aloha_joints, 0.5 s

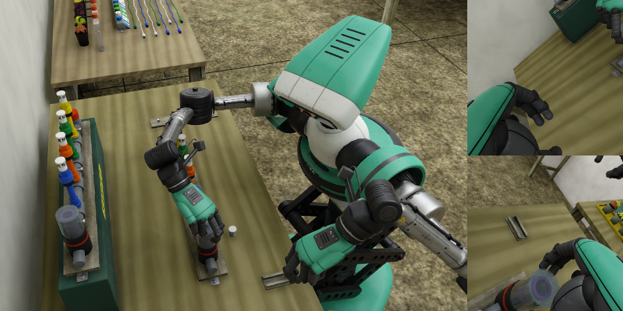R joints 110 21 -76 79 120 -80 -51, 520 53 127, -2 4 -100, -35 93 4, 55, tips 15 12 124, 24 82 126, 6 81 125, -10 41 66, -21 39 60. L joints -14 88 77 122 102 -94 19, 420 334 244, 0 0 -100, -97 25 0, 35, tips 15 -22 124, 24 -72 125, 6 -72 125, -10 -40 66, -22 -39 59. Torso joints 116. Base. Camera 783 713 1001, -34 -66 -67, -88 47 -1
[-0.251, 1.535, 1.345, 2.131, 1.776, -1.633, 0.339, 0.37, 0.015, -0.022, 0.124, 0.024, -0.072, 0.125, 0.006, -0.072, 0.125, -0.010, -0.040, 0.066, -0.022, -0.039, 0.059, 1.916, 0.364, -1.321, 1.372, 2.089, -1.404, -0.894, 0.57, 0.015, 0.012, 0.124, 0.024, 0.082, 0.126, 0.006, 0.081, 0.125, -0.010, 0.041, 0.066, -0.021, 0.039, 0.060, 0.116, 0.000, 0.000, 0.000]

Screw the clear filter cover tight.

[-0.250, 1.535, 1.346, 2.129, 1.778, -1.634, 0.338, 0.37, 0.015, -0.021, 0.124, 0.024, -0.073, 0.125, 0.006, -0.072, 0.126, -0.010, -0.040, 0.065, -0.021, -0.039, 0.059, 1.923, 0.266, -1.320, 1.217, 2.160, -1.562, -1.141, 0.57, 0.015, 0.012, 0.124, 0.024, 0.082, 0.126, 0.006, 0.082, 0.125, -0.010, 0.041, 0.065, -0.021, 0.039, 0.060, 0.116, 0.000, 0.000, 0.000]
